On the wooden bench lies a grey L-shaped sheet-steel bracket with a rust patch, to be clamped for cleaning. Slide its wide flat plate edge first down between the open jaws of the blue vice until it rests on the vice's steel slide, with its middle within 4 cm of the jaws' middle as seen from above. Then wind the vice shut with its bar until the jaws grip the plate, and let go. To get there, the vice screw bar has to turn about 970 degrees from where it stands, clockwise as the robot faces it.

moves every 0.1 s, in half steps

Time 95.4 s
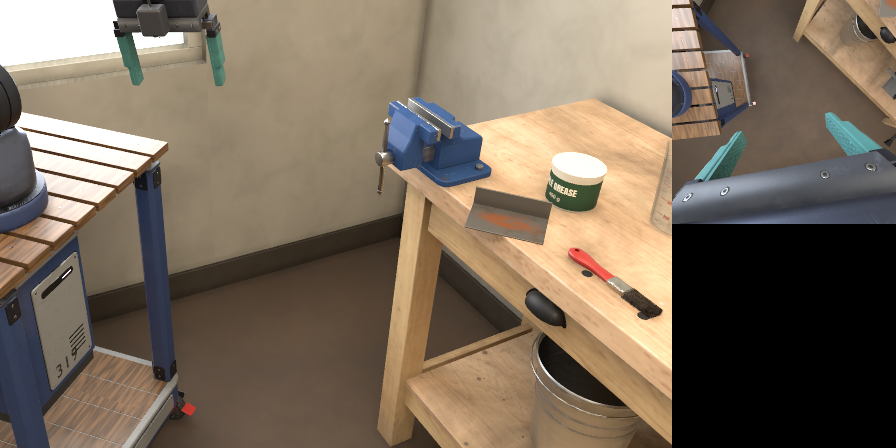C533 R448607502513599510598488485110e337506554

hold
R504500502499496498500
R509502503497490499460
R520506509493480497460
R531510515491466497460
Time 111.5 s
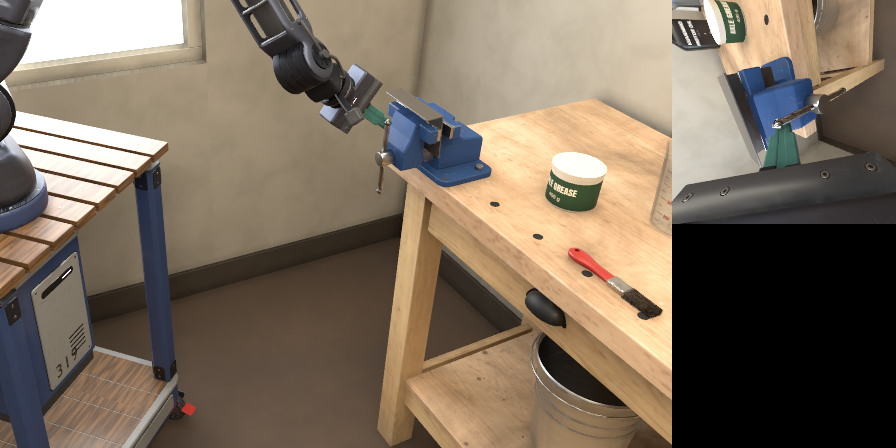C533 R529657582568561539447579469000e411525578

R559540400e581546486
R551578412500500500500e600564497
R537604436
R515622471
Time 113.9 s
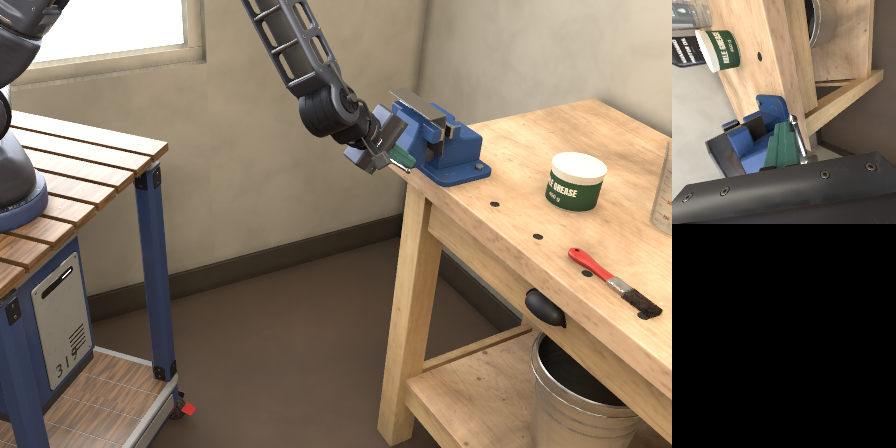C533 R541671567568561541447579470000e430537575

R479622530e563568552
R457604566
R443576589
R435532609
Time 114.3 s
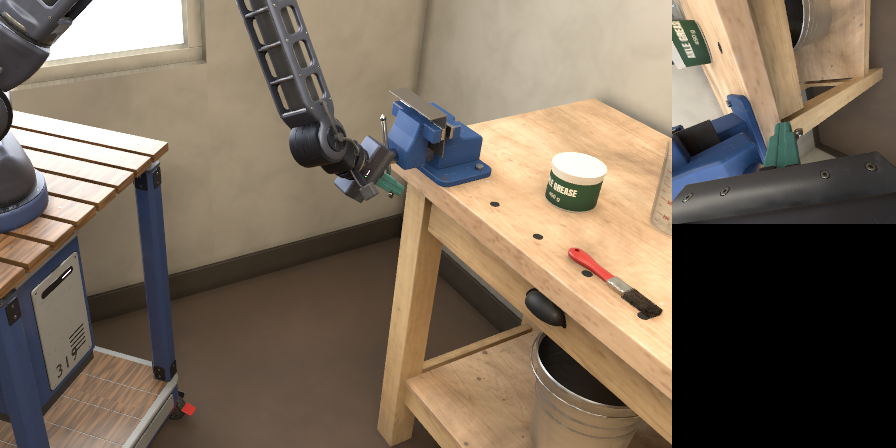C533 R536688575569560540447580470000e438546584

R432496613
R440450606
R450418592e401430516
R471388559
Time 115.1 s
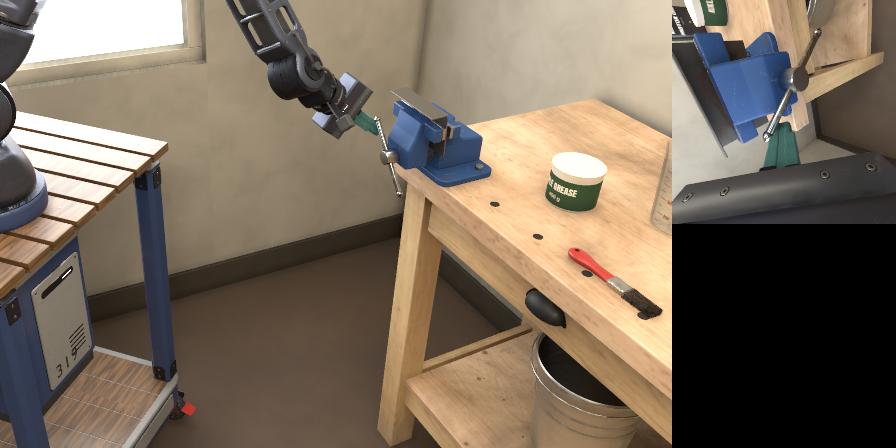C533 R526663592568562539446578469000e412526581

R561440403e510492446
R567476397
R565520394
R553562409
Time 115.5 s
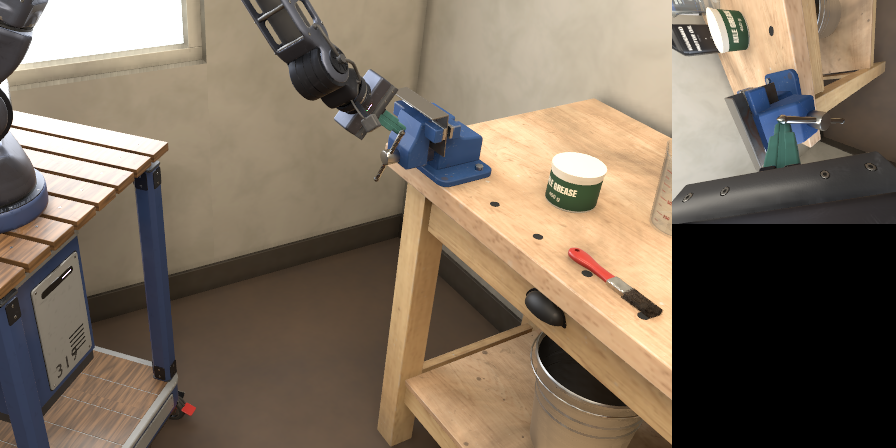C533 R537658576568562540446579469000e417528574

R539586432
R520584461
R509566480
R502538492
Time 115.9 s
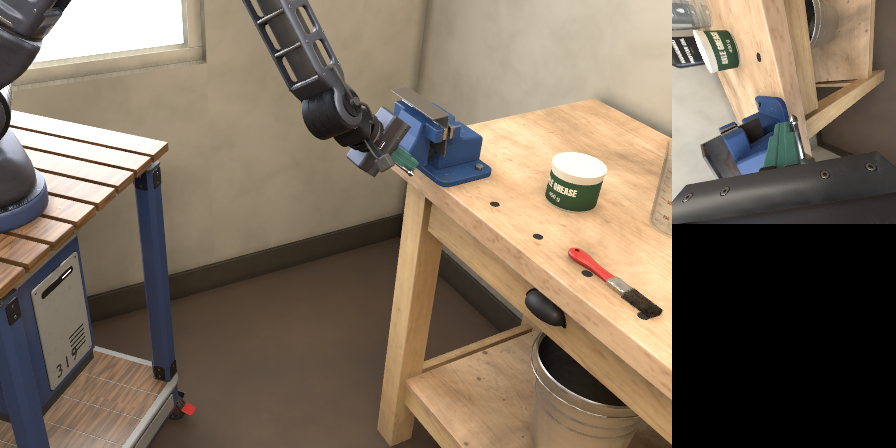C533 R542671568568561541447579470000e430537573

hold
hold
hold
hold
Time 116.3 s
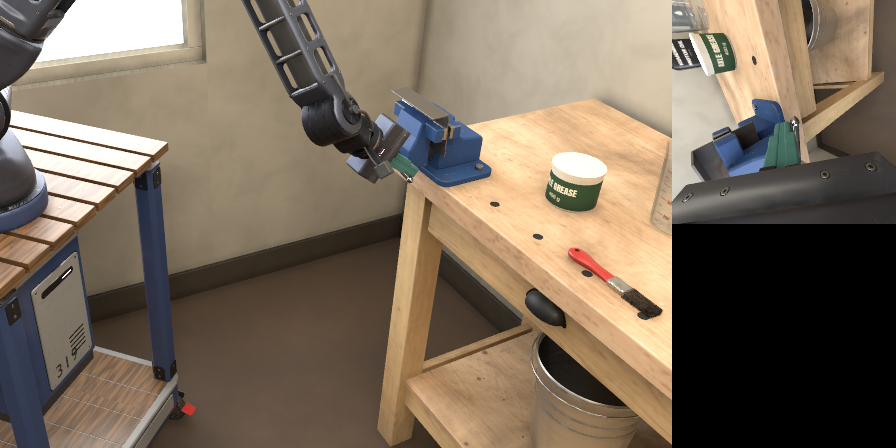C533 R542673567568561540447579470000e431538573

R497518499e510512512
R497536502
R490568514
R480588532
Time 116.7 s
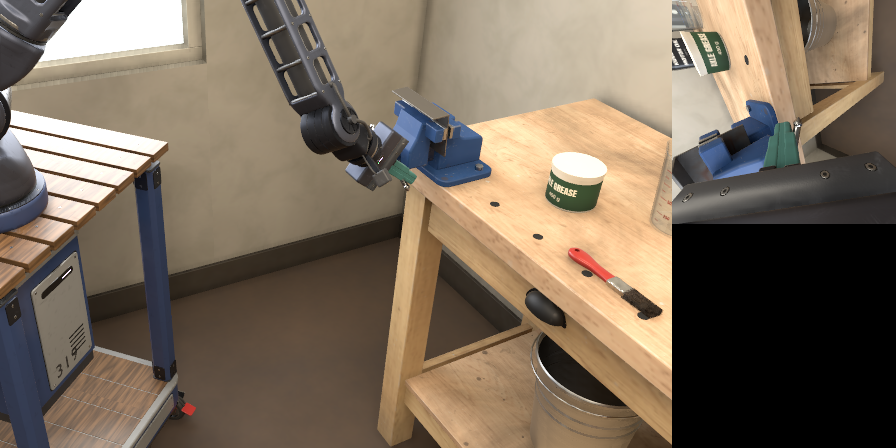C533 R541679568569561540447579470000e434540575

R463590560
R448574586
R437538605e477504572
R434502612
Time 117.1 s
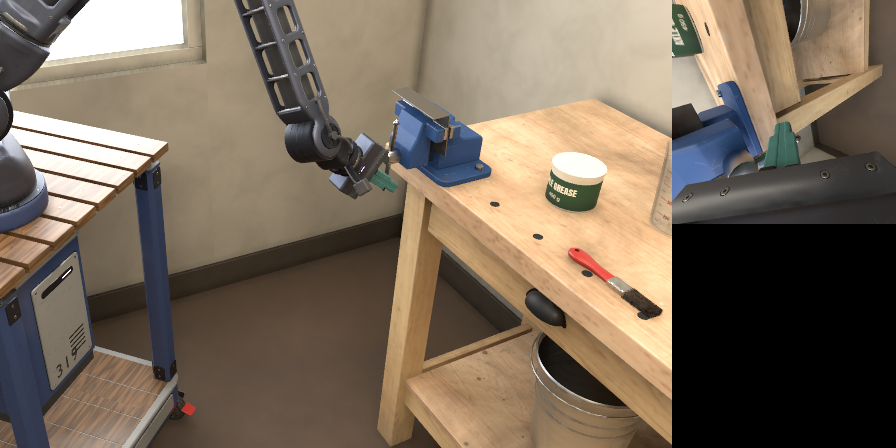C533 R534689581569561539447579470000e437546584

R440458606
R449424595
R469392563
R486376533
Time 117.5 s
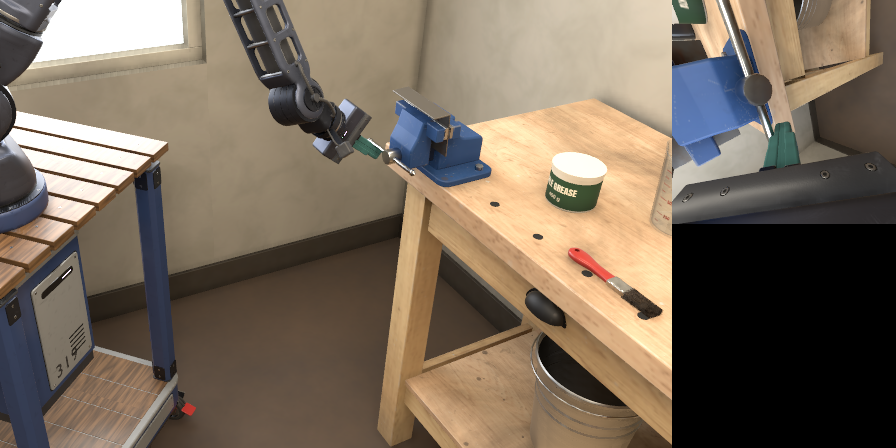C533 R526677595568562539446579470000e423536589

R510374493
R528380463e439444432
R547408429
R556438414
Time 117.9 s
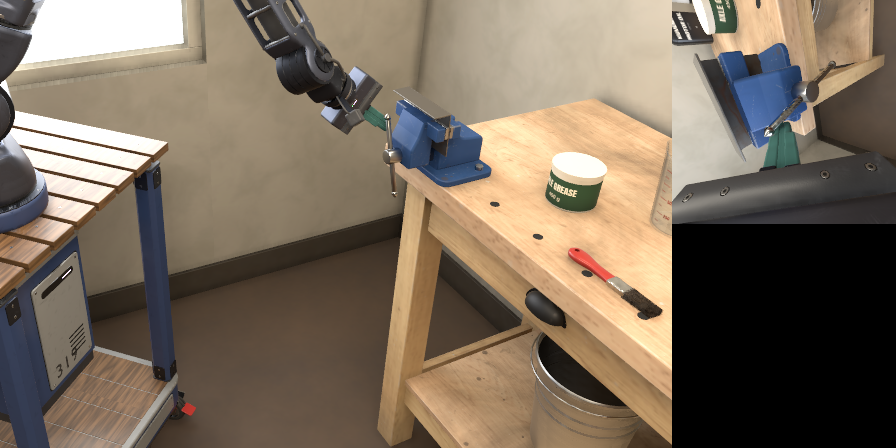C533 R530660587568563539445578469000e412526578

R556466416
R550486427
R536512441
R526518455
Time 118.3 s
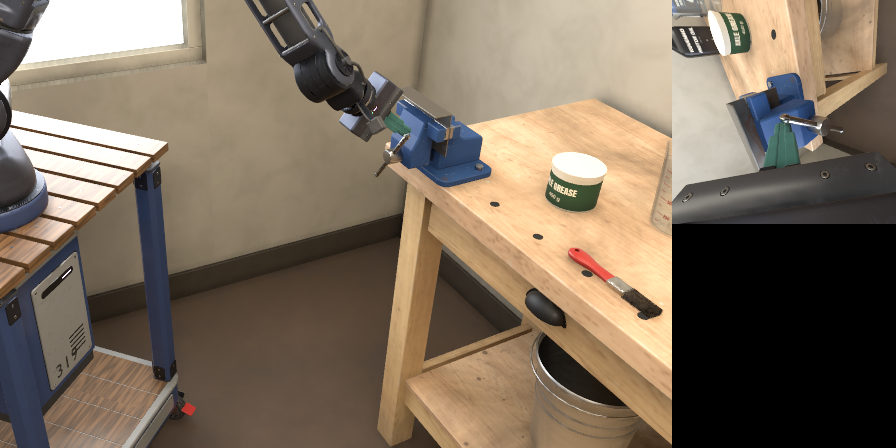C533 R538658576568562540446579469000e417527572

R518524465
R515524469
R515528471
R513528472
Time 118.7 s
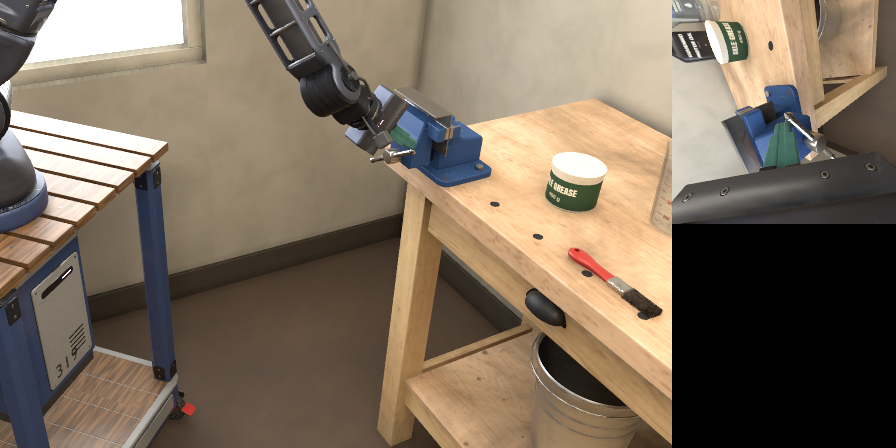C533 R541662572568561540447579469000e422530571

R510526479
R508520483
R507518486
hold
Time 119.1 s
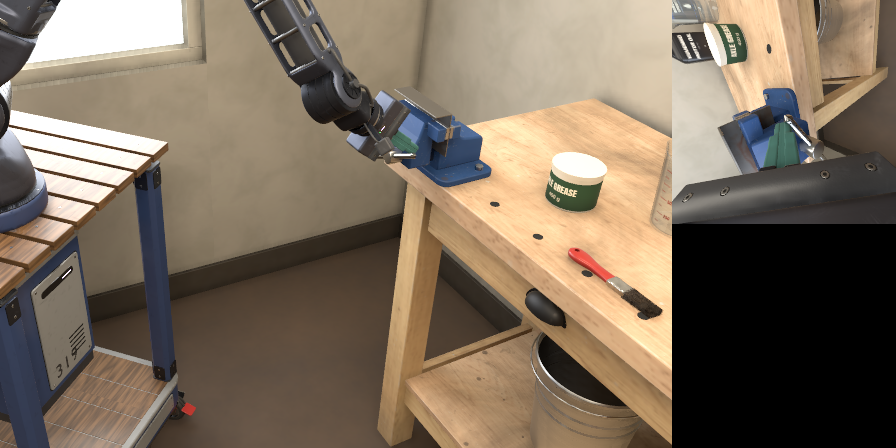C533 R541663571568561541447579470000e424532570

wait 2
R501510490
R497504492
R485494491
R466482488498502501540
R440470474498502501540e449464490
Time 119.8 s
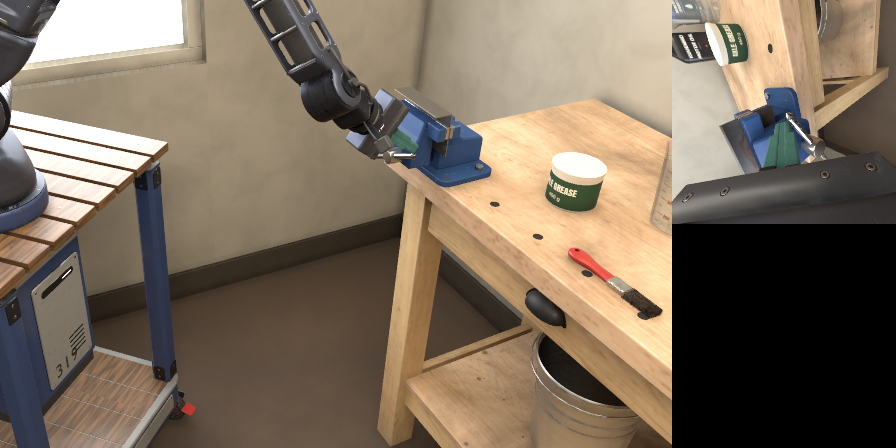C533 R540662571568561541448580470000e423531570

R419464459498502501540
R413454458498502501540
R413446454498500501540
R417440453498500501540
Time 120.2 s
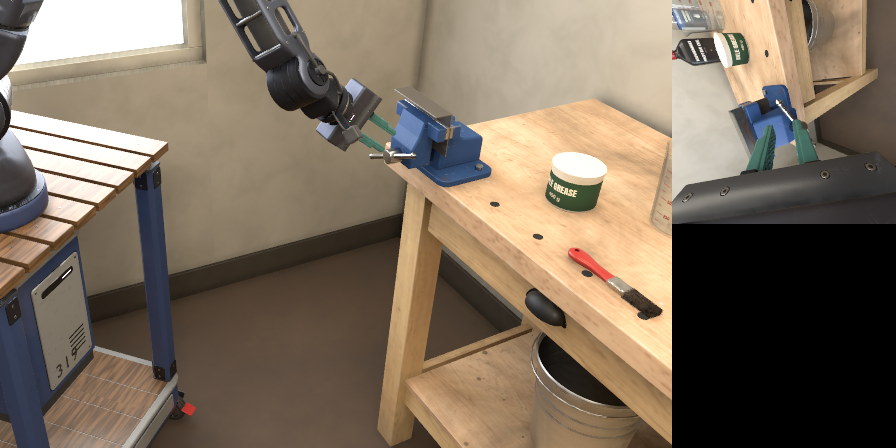C533 R526655563569561539447579470036e410522566

R427442457500500500540
R442452466500500500540
R460466476500500500535
R478482488
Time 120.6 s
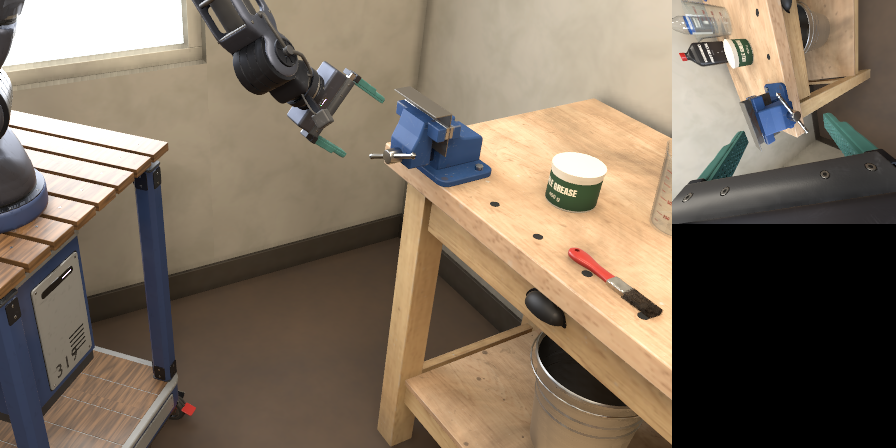C533 R515646557569561539447579469110e396516560

hold
hold
hold
hold
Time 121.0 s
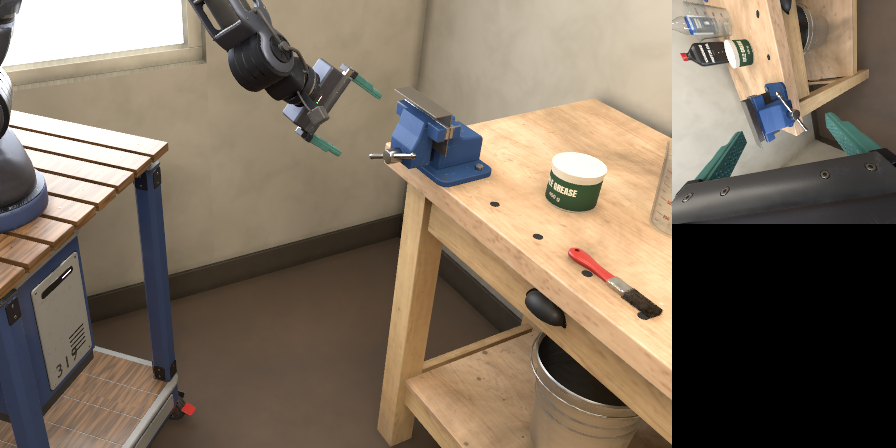C533 R514645556569561539447579469110e395515559

hold
hold
hold
hold
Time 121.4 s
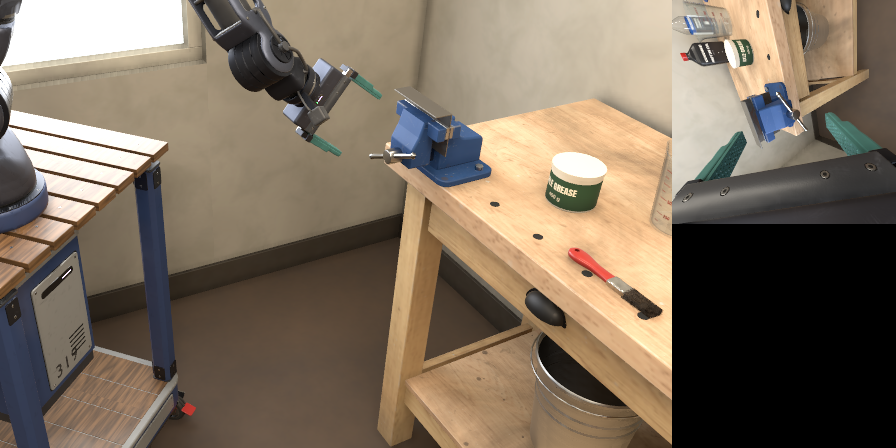C533 R514645556569561539447579469110e395515559

hold
hold
hold
hold
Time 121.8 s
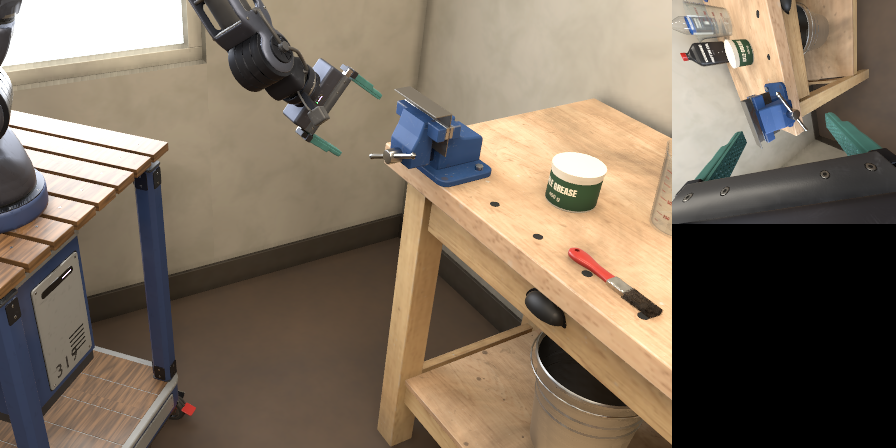C533 R514645556569561539447579469110e395515559

done
